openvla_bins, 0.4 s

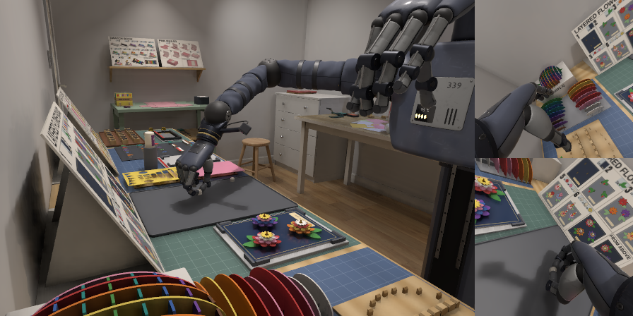R -101 94 842, -1 97 26, -55 21 -81, 2, tips 18 34 106, 18 58 108, 6 43 68, -10 40 61, -21 41 55. L 177 -65 365, -2 96 26, 88 -11 46, 96, tips 15 12 123, 21 -106 124, 4 -106 125, -13 -107 122, -28 -104 102. Base. Camera 345, 2 -96 -26

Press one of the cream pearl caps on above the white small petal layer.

164 124 75 128 128 128 0 128 128 128 128 128 128 128 129 127 128 128 127 127 128 127 128 128 128 128 128 128 255 128 128 128 128 128 128 128 128 128 128 128 128 128 128 128 128 128 128
